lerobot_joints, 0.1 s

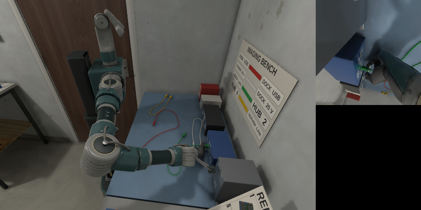R joints 85 93 -111 106 -47 31 -64, 490 -333 872, 72 69 -7, -9 -1 -100, 7, tips 9 35 122, 15 68 127, 7 45 63, -10 43 56, -22 42 51. Torso joints 638. Base. Camera 196 -813 1509, 10 80 -59, 99 -14 -1
{"j1.pos": 85.0, "j2.pos": 92.7, "j3.pos": -110.9, "j4.pos": 105.9, "j5.pos": -47.4, "j6.pos": 30.8, "j7.pos": -64.0, "grip.pos": 7, "thumb_x.pos": 9.3, "thumb_y.pos": 34.8, "thumb_z.pos": 122.0, "index_x.pos": 14.9, "index_y.pos": 68.2, "index_z.pos": 126.8, "middle_x.pos": 6.6, "middle_y.pos": 44.8, "middle_z.pos": 63.0, "ring_x.pos": -9.9, "ring_y.pos": 42.9, "ring_z.pos": 56.2, "little_x.pos": -22.0, "little_y.pos": 41.8, "little_z.pos": 51.2, "t1.pos": 637.8, "forward.pos": 0.0, "left.pos": 0.0, "turn_left.pos": 0.0}

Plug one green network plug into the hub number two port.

{"j1.pos": 85.9, "j2.pos": 99.0, "j3.pos": -106.1, "j4.pos": 109.2, "j5.pos": -50.5, "j6.pos": 36.9, "j7.pos": -60.5, "grip.pos": 12, "thumb_x.pos": 12.9, "thumb_y.pos": 29.6, "thumb_z.pos": 123.8, "index_x.pos": 15.3, "index_y.pos": 67.4, "index_z.pos": 125.0, "middle_x.pos": 6.6, "middle_y.pos": 44.8, "middle_z.pos": 69.0, "ring_x.pos": -9.9, "ring_y.pos": 41.9, "ring_z.pos": 60.2, "little_x.pos": -22.0, "little_y.pos": 40.8, "little_z.pos": 54.2, "t1.pos": 637.9, "forward.pos": -0.3, "left.pos": 0.1, "turn_left.pos": -0.1}
